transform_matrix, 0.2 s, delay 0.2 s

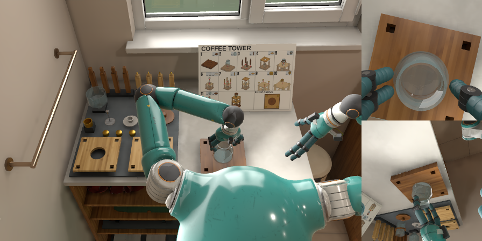R 328 -171 1037, 14 53 -84, -97 24 -1, 126, tips 0 -75 146, 12 74 147, -12 74 147. L 390 61 902, 27 7 -96, 26 -96 0, 63, tips 0 40 145, 12 -40 147, -12 -39 147. Base. Camera -471 95 1971, 67 10 -74, 11 -99 -4
right matrix: -0.201 -0.970 0.139 0.328 -0.813 0.245 0.528 -0.171 -0.546 -0.007 -0.838 1.037; gripper: 0.126; thumb: 0.000 -0.075 0.146; index: 0.012 0.074 0.147; middle: -0.012 0.074 0.147
left matrix: 0.928 0.262 0.265 0.390 0.252 -0.965 0.073 0.061 0.275 -0.001 -0.961 0.902; gripper: 0.063; thumb: 0.000 0.040 0.145; index: 0.012 -0.040 0.147; middle: -0.012 -0.039 0.147
base: 0.000 0.000 0.000

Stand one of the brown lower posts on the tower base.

right matrix: -0.201 -0.970 0.139 0.327 -0.813 0.245 0.528 -0.171 -0.546 -0.007 -0.838 1.037
left matrix: 0.927 0.243 0.287 0.397 0.235 -0.970 0.060 0.085 0.293 0.012 -0.956 0.930; gripper: 0.062; thumb: 0.000 0.039 0.145; index: 0.012 -0.038 0.147; middle: -0.012 -0.038 0.147
